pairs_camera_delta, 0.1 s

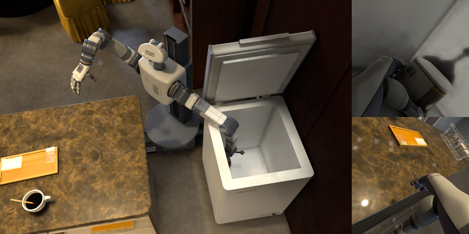R -477 -165 1700, 5 54 84, -69 63 -36, 96, tips 15 -12 123, 21 106 124, 4 106 125, -13 107 122, -28 104 102. L 350 324 2414, -19 79 58, 6 60 -80, 96, tips 15 17 121, 21 -107 124, 4 -105 125, -12 -103 122, -28 -101 104. Base. Camera 2352, -5 -54 -84

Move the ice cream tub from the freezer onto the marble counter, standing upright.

R: position x=+0 y=+0 z=+0 | L: position x=+0 y=+1 z=+0 grip=-5 thumb thumb_x=+1 thumb_y=-20 thumb_z=+6 index index_x=+0 index_y=+9 index_z=+3 middle middle_x=+0 middle_y=+4 middle_z=+1 ring ring_x=+0 ring_y=+3 ring_z=+0 little little_x=+0 little_y=+0 little_z=+0 | base forward=+0 left=+0 turn_left=+0.0
